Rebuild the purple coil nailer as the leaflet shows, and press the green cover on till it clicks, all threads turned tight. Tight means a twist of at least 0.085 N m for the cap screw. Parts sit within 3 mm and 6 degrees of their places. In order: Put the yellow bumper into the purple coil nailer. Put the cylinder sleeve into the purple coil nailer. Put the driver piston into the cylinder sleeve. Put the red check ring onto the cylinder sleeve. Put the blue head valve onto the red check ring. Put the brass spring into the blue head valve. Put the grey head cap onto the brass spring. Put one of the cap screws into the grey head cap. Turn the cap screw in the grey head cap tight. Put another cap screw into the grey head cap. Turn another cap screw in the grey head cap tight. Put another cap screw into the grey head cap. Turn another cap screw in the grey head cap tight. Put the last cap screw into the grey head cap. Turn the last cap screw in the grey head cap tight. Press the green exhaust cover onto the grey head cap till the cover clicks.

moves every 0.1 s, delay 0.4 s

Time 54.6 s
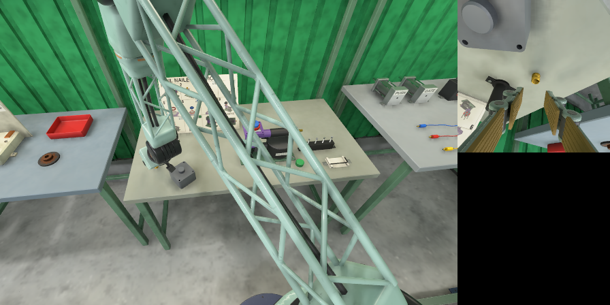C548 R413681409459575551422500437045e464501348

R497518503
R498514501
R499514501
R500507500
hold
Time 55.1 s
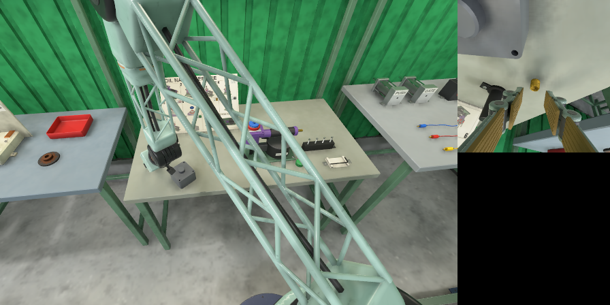C547 R411689412458575551422500437045e461509352

hold
R500500500500500500470
hold
hold
hold
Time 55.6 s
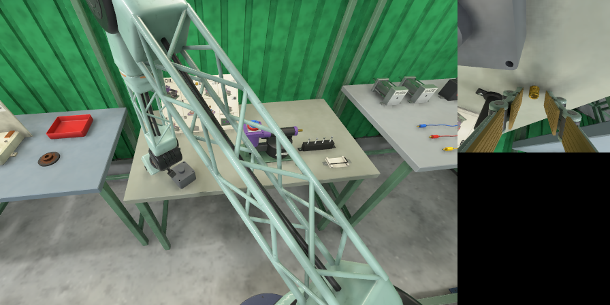C548 R411692412458575551422500437045e459513354

hold
hold
R500500500500500500494
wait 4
R504489501500501500500
R509477502
R520467503500503500500
R529464506500504500500
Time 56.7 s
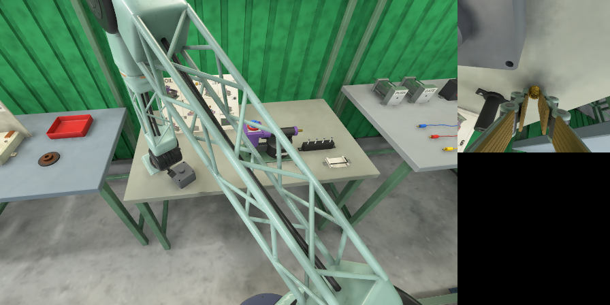C548 R411692412458575551422500437020e459513354

R536463506500505500500
R539464508500506499500
R541467508500506499500
R543468508500506499500
R544471509500507499500
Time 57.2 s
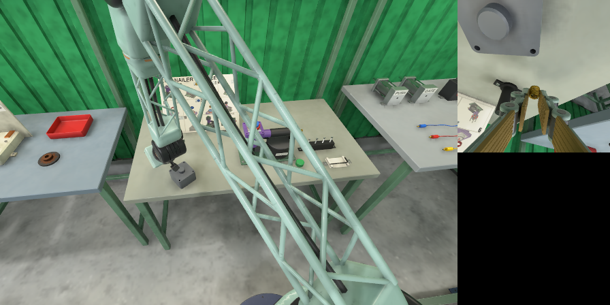C548 R419680413460575553420500440020e467501351

R546473509500507499500
R547476509500507499500
R548477509500508499500
R549479510500508499500
R550481510500508499500
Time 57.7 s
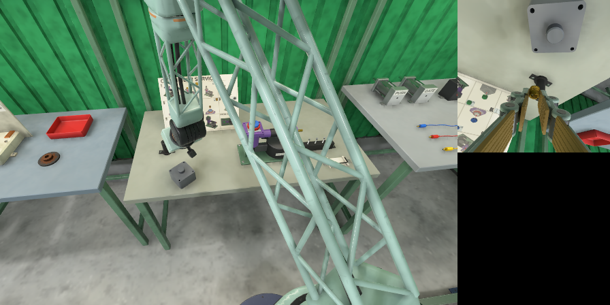C548 R442662417465575557414500449020e486484346

R550483510500508499500
R550484510500508499500
R551484510501508499500
R552485510500508499500
R551485510500508499500
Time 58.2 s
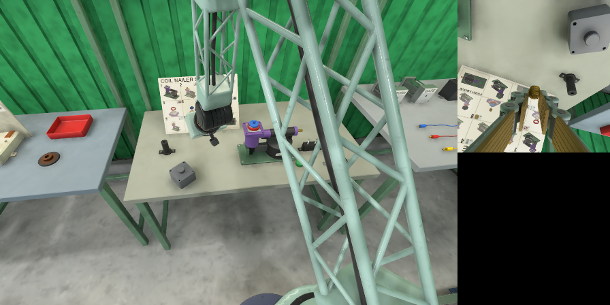C548 R471648423474575561408499461020e508471342

R552485510500508498500
R552484510501508498500
R551485510501509499500
R550487510500509499500
R546490509500508499500
